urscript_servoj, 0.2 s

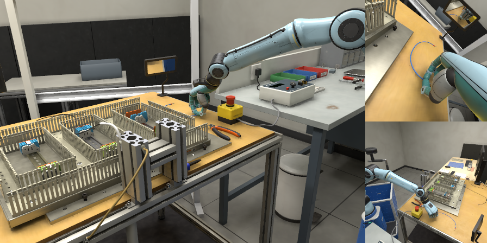R joints -62 16 28 71 -28 35 46, 654 686 -7, 0 0 -100, 81 58 0, 0, tips 21 48 129, 23 62 131, 8 53 76, -12 49 68, -26 49 61. Camera -552 633 436, 93 9 -36, 9 -100 -3
servoj([-1.0875, 0.2758, 0.4872, 1.2319, -0.4909, 0.6095, 0.7973])
rq_move(255)
set_thumb([0.021, 0.048, 0.129])
set_index([0.023, 0.062, 0.131])
set_middle([0.008, 0.053, 0.076])
set_ring([-0.012, 0.049, 0.068])
set_little([-0.026, 0.049, 0.061])

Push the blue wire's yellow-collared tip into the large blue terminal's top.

servoj([-1.0876, 0.2736, 0.4733, 1.2253, -0.4767, 0.6294, 0.7787])
set_thumb([0.022, 0.057, 0.124])
set_index([0.024, 0.053, 0.125])
set_ring([-0.012, 0.051, 0.067])
set_little([-0.025, 0.050, 0.061])
